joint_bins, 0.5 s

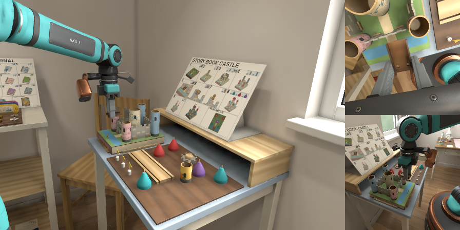R joints -51 -12 115 -1 76 -141, 359 366 146, 2 0 -100, 21 -98 1, 32. Camera 335 -547 415, 28 91 -29, 96 -28 4

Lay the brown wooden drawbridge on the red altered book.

125 135 145 128 106 126 69
